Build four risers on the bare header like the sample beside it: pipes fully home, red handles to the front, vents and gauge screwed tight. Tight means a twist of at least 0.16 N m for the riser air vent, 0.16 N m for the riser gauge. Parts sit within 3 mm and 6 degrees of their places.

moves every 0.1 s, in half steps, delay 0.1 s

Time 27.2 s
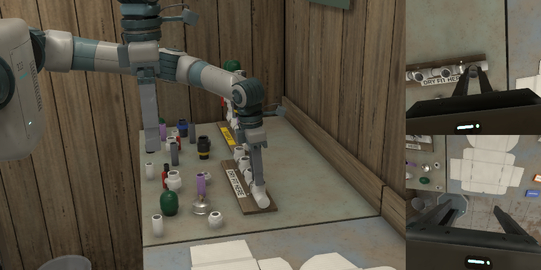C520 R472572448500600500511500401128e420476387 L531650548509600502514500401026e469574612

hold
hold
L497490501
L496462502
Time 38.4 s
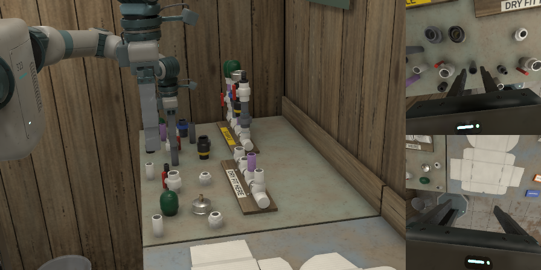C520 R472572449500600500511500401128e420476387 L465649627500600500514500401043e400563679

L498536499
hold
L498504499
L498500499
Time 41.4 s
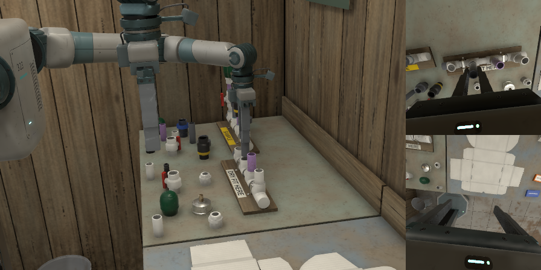C520 R472572449500600500511500401128e420476387 L525634592500600500514500401025e456565642

hold
hold
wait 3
L496498502
hold
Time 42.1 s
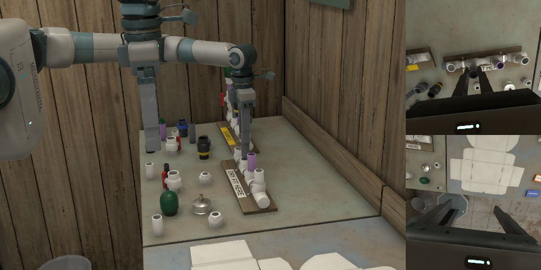C520 R472572449500600500511500401128e420476387 L525634592500600500514500401025e456565642

hold
hold
hold
L497502501
L497508501
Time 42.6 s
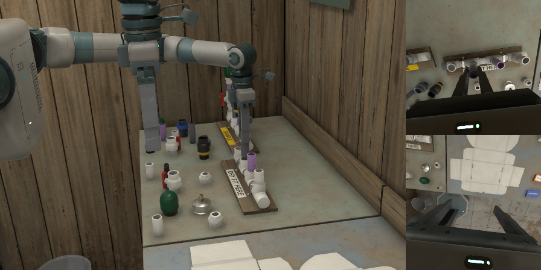C520 R472572449500600500511500401128e420476387 L525634592500600500514500401025e455565642

L497520501
L497528501
L497534501
L497534501
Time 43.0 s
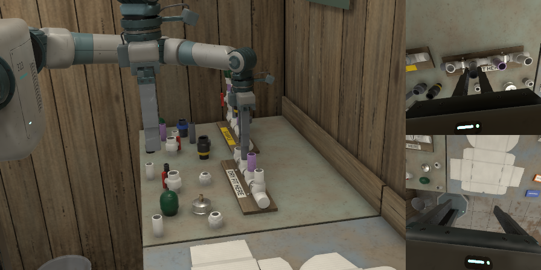C520 R472572449500600500511500401128e420476387 L525638592500600500514500401026e455566642

L498524499
hold
hold
hold
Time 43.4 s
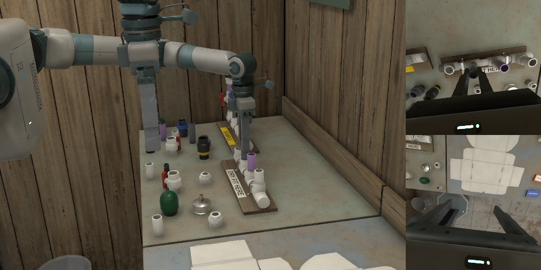C520 R472572449500600500511500401128e420476387 L525641592500600500514500401025e455569641

hold
L497500501500500500518
L497498501
L497494501
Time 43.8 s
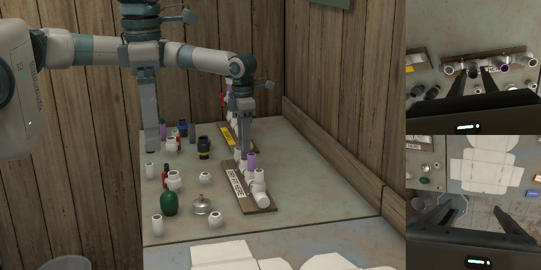C520 R472572449500600500511500401128e420476387 L525642592500600500514500401043e455569641

L497490501e503490499
L497488501
L497480501
L497450501
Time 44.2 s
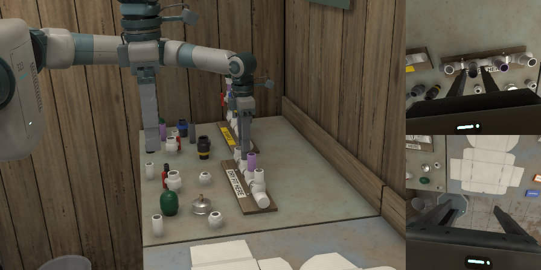C520 R472572449500600500511500401128e420476387 L525640592500600500514500401043e455568641

L489418503
L456398505
L413404510
L371450516e435478576
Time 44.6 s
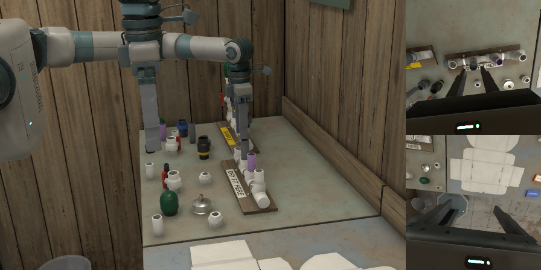C520 R472572449500600500511500401128e420476387 L522628592500600500514500401043e454563644

L346498519e416500585
L333538521e408516583
L328556521
L329562519
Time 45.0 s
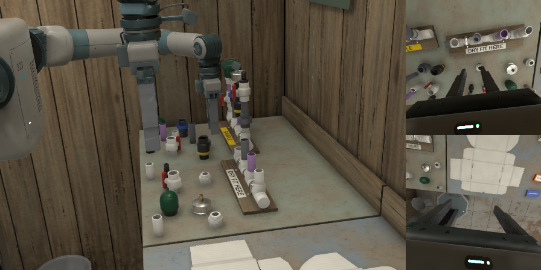C520 R472572449500600500511500401128e420476387 L498627595501600500514500401043e442561657

L328564518
L326562517
L328562518
L335564518
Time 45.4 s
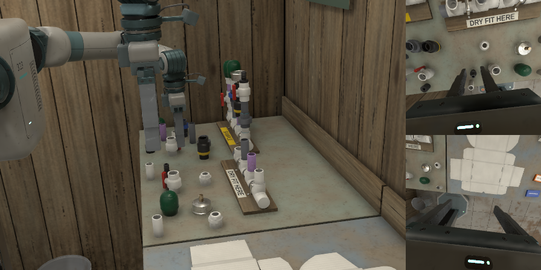C520 R472572449500600500511500401128e420476387 L470638599501600500514500401043e425566668

L348566516e406516538
L389560512
L434546506
L472532500
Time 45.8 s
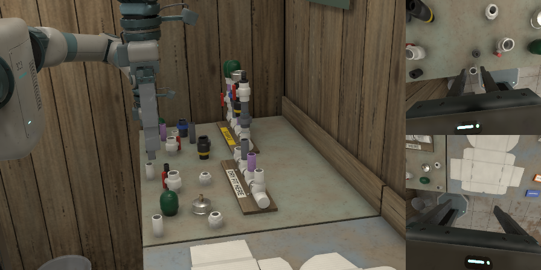C520 R472572449500600500511500401128e420476387 L448648601501600500514500401043e409569676

L489518498
hold
L498502499
hold
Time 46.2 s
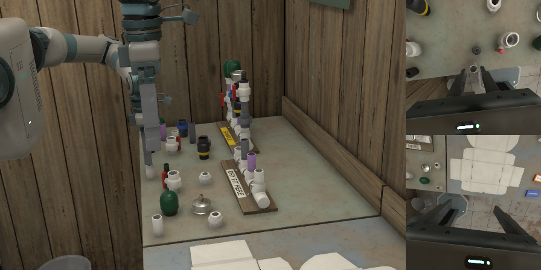C520 R472572449500600500511500401128e420476387 L446652601500600500514500401043e407570676

hold
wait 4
L499498497
hold
hold
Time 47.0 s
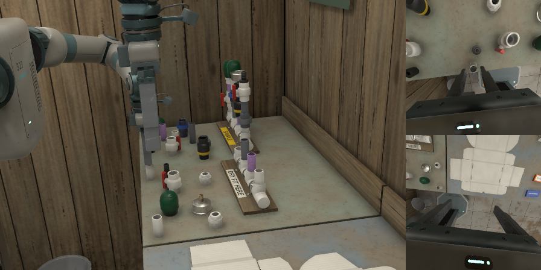C520 R472572449500600500511500401128e420476387 L446652601500600500514500401043e407570676

hold
L500520500
L500540500
L498554499
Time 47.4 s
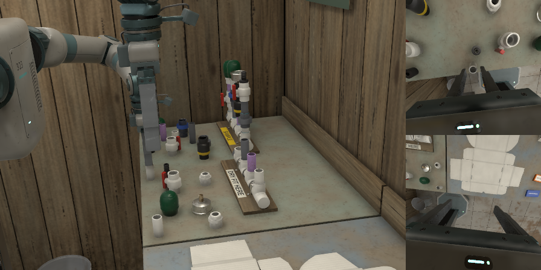C520 R472572449500600500511500401128e420476387 L446653601500600500514500401043e407571676

L497554501
L496538500
hold
L498504499
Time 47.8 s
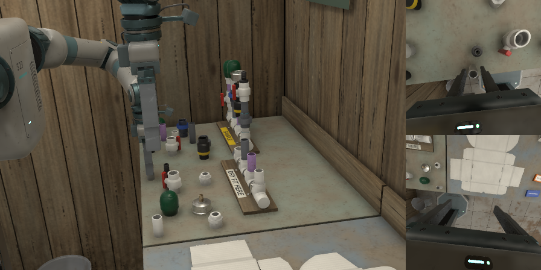C520 R472572449500600500511500401128e420476387 L446661601500600500514500401043e407575675

hold
hold
L498498499500500500460
L498498499500500500460
L498498499500500500460
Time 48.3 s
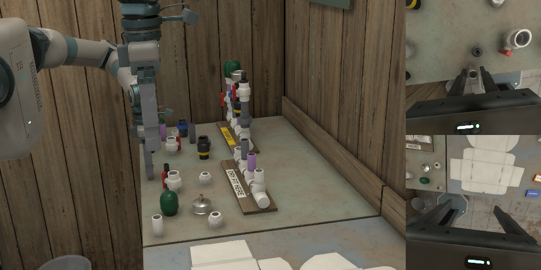C520 R472572449500600500511500401128e420476387 L446662601500600500514500401028e407575675

L498498499500500500490
L500480500500500500490
L500446500500500500490
L516412505
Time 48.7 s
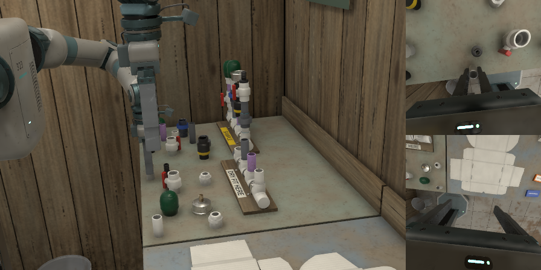C520 R472572449500600500511500401128e420476387 L446660601500600500514500401026e407575675

L544392512
L583402520e537450496
L620432523
L646460524
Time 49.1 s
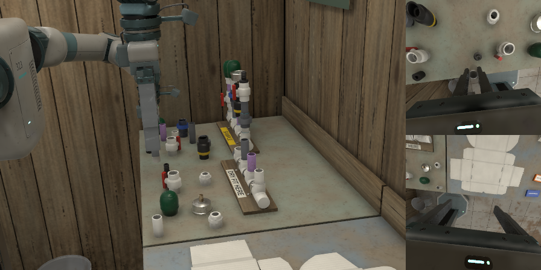C520 R472572449500600500511500401128e420476387 L454645603500600500514500401026e409568676

L660474523
L663480522
L664480523e584494454
L662482524e589494445
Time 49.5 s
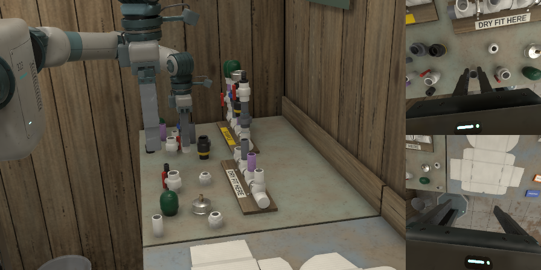C520 R472572449500600500511500401128e420476387 L481640607499600499514500401026e421566670

L663482525e590492441
L662486524e592496433
L659490525e591500426
L631502520e576502433
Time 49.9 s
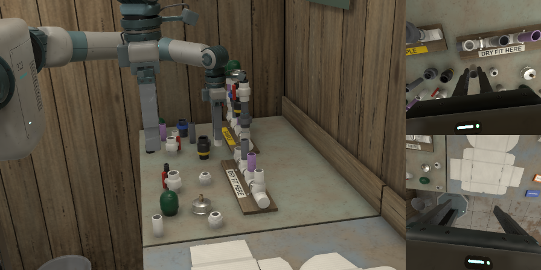C520 R472572449500600500511500401128e420476387 L508638611498600499514499401026e436565661

L587514513
L542522508
L514520504
L502514501
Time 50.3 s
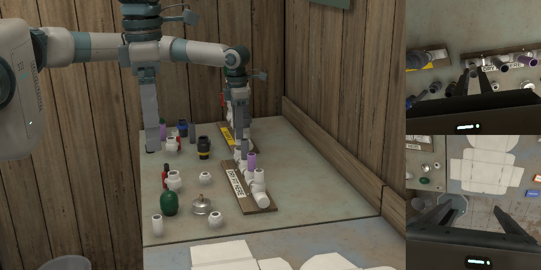C520 R472572449500600500511500401128e420476387 L522640613499600500514500401026e446565652

hold
hold
hold
hold
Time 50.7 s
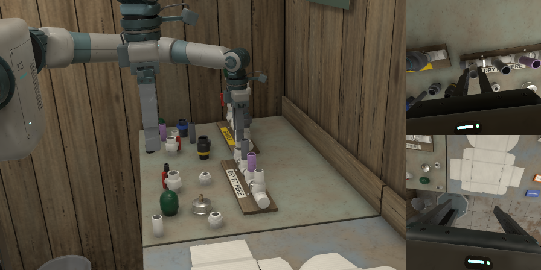C520 R472572449500600500511500401128e420476387 L522641613500600500514500401026e446566652

L497498501
hold
hold
hold
L496498502
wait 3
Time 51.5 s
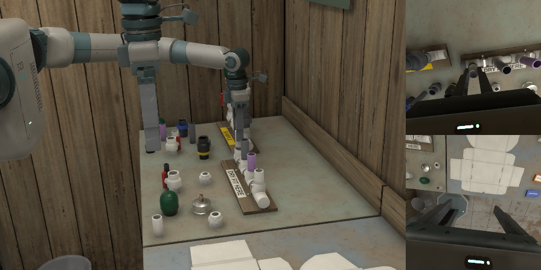C520 R472572449500600500511500401128e420476387 L522641614500600500514500401026e446566652

hold
L498502499
L498510499
L498520499
L497528501
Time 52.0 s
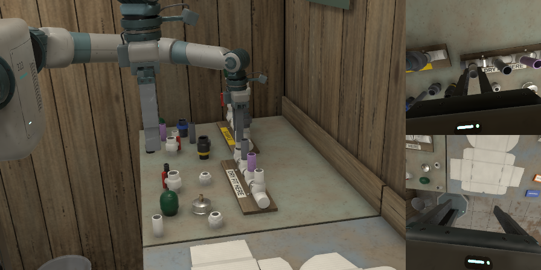C520 R472572449500600500511500401128e420476387 L522642614500600500514500401026e446567652

L497532501
L497534501
L498526499
hold
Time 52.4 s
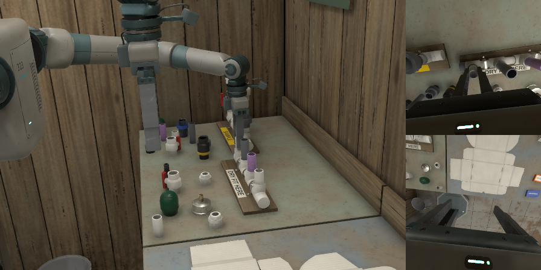C520 R472572449500600500511500401128e420476387 L522648614500600500514500401026e446569652

hold
hold
hold
L497500501500500500525
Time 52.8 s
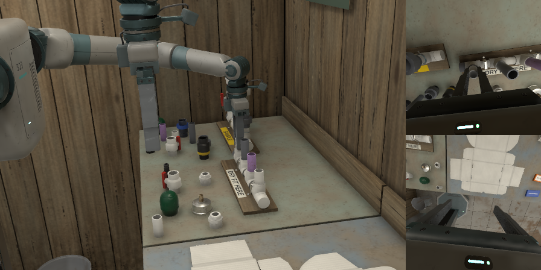C520 R472572449500600500511500401128e420476387 L522648614500600500514500401026e446570651

L497498501
L498494499
L498490499
L497488501
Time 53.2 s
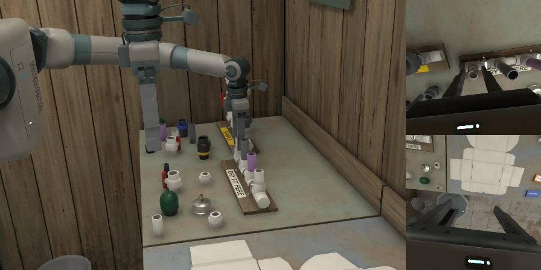C520 R472572449500600500511500401128e420476387 L522648614500600500514500401051e446570651

L497480501
L497450501
L491416495498502499500
L464394475498510499500e490448522
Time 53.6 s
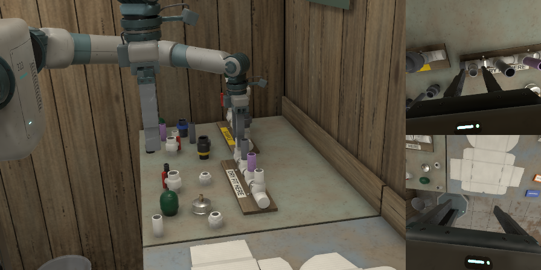C520 R472572449500600500511500401128e420476387 L522644614500600500514500401051e446569652

L427398451500522500500
L394438427500538500500
L373488413502550501500
L359526405501556503500
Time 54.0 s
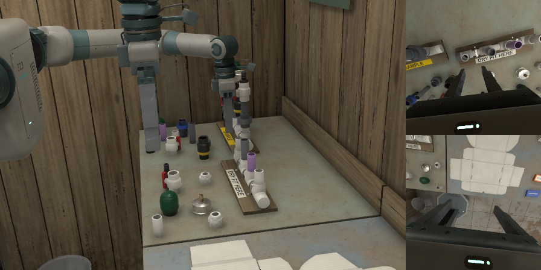C520 R472572449500600500511500401128e420476387 L511629606501600500500500400051e442561657

L355544400499556502500
L355550400499554502500
L355552400499554502500e499534495
L360554403499554502500e510534483
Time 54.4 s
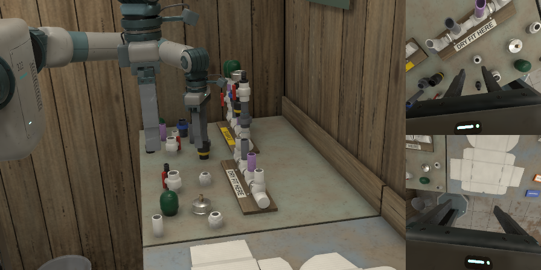C520 R472572449500600500511500401128e420476387 L488636590501600501469501405051e438565659

L369556411499550502500
L404552435499536502500
L443544463
L475530483
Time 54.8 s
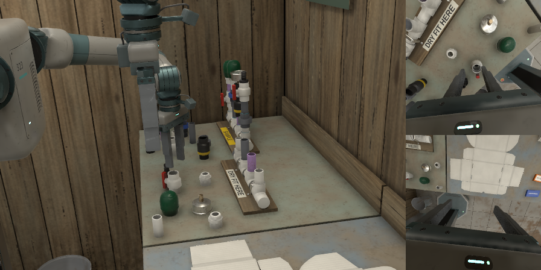C520 R472572449500600500511500401128e420476387 L469645576501600501446501416051e440571656

L490520494
hold
hold
hold
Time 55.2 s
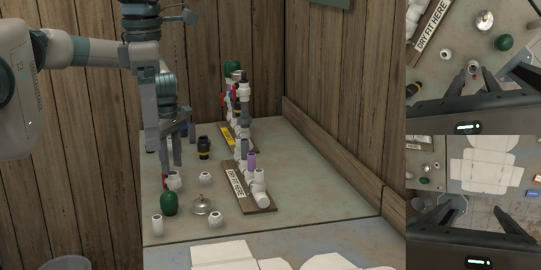C520 R472572449500600500511500401128e420476387 L467649575500600500445500417051e440574655

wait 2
L499522502
L499542502
L497542501
hold
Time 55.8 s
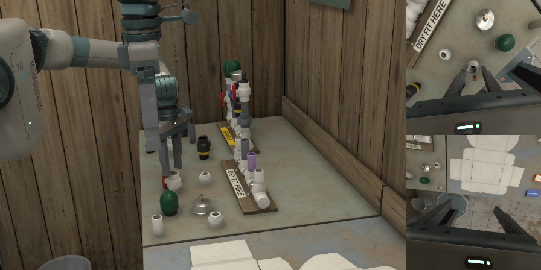C520 R472572449500600500511500401128e420476387 L467652575500600500445500417051e440576655

hold
hold
hold
L497498501500500500460
L499498502500500500460
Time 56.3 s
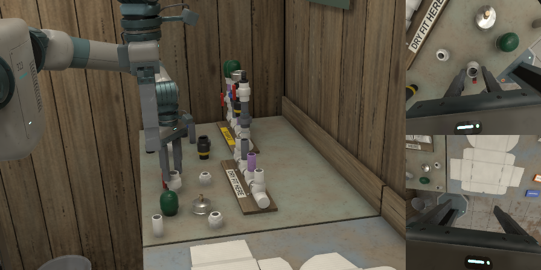C520 R472572449500600500511500401128e420476387 L467655575500600500445500417051e439578655

L499498502500500500460
L500498500500500500490
L500494500500500500490
L508466507500500500490
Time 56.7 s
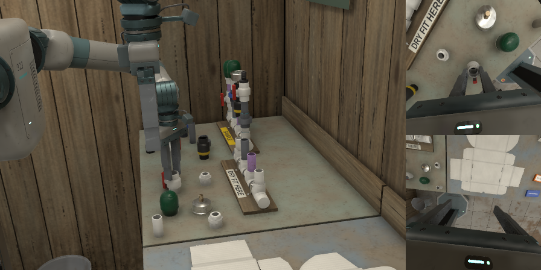C520 R472572449500600500511500401128e420476387 L467655575500600500445500417034e439578655

L524438518500498500500
L555420541500482500500
L587420562500464500500
L609426579500454500500
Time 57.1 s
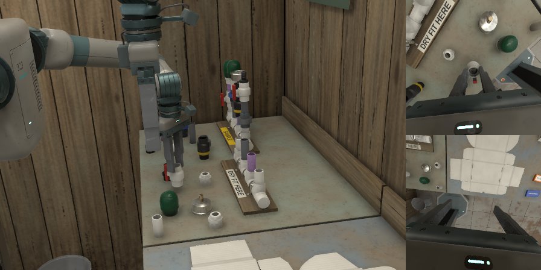C520 R472572449500600500511500401128e420476387 L471647578500600500447500415034e439573656

L619432585500452500500e500452512
L623434587501452498500e507454504
L625434588501452498500
L625434588501452498500
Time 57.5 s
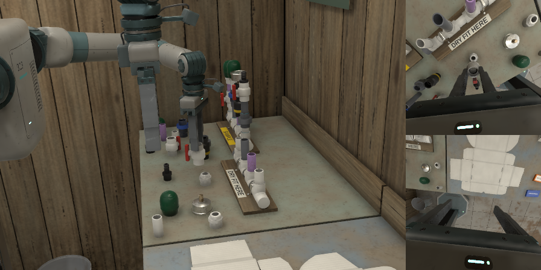C520 R472572449500600500511500401128e420476387 L490636591499600500471500404034e439565659

L622436589501454498500
L621438586501454498500
L612450581501454498500
L583474560502466497500
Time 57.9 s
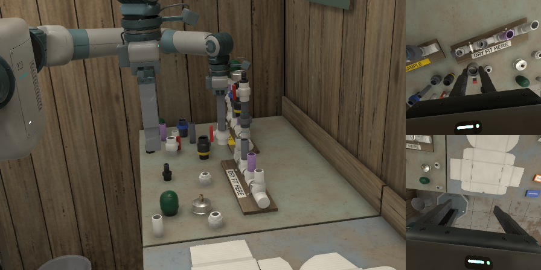C520 R472572449500600500511500401128e420476387 L511626606499600499497499400034e442560657

L548500537
L521512516
L506512506
hold
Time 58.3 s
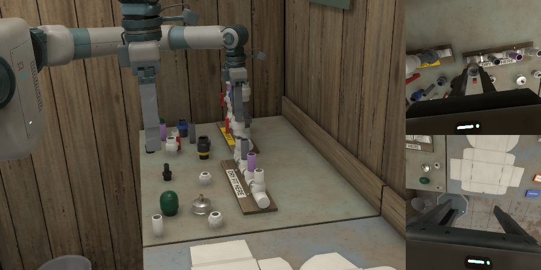C520 R472572449500600500511500401128e420476387 L522624614500600500512500401034e446559654

L498504499
hold
hold
hold
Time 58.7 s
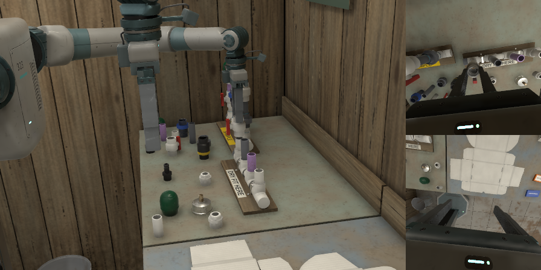C520 R472572449500600500511500401128e420476387 L522625614501600500512500401034e446559654

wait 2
L497502501
L497510501500498500500
L497520501e505502496
L498528499e506508494
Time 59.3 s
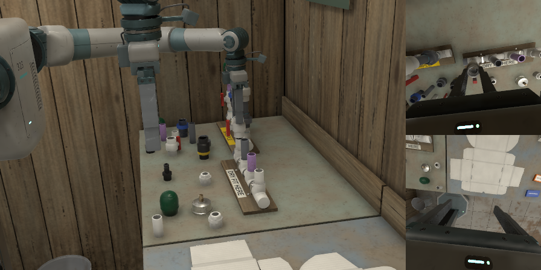C520 R472572449500600500511500401128e420476387 L522626614500600500513500401034e446560653

L498530499
L498532499
L498522499
hold
